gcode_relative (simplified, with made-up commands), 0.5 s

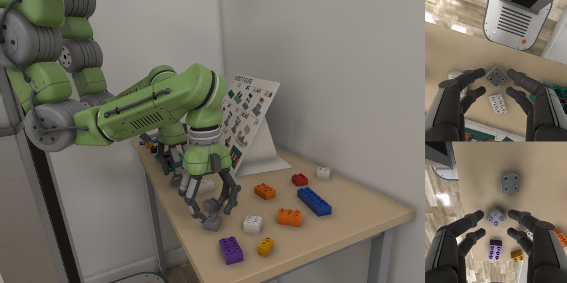R 286 -318 46, 0 0 -100, 100 2 0, 40, tips 19 -28 147, 18 28 147, -18 28 147, -18 -28 147. L 274 -74 40, 0 0 -100, -26 96 0, 35, tips 19 25 147, 18 -26 147, -18 -26 146, -18 27 146. Base. Camera 113 -812 363, 34 89 -31, 92 -38 -8

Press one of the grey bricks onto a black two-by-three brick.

T1 G91 G1 X0.0 Y0.0 Z0.0 A0.0 B0.0 C0.0 S39.6
T2 G91 G1 X-0.9 Y1.2 Z-17.4 A0.0 B0.0 C0.0 S17.3
T2 M100 (thumb) 0.0 -7.4 0.0
T2 M100 (index) 0.0 6.6 0.0
T2 M100 (middle) 0.0 5.0 0.0
T2 M100 (ring) 0.0 -5.1 0.0
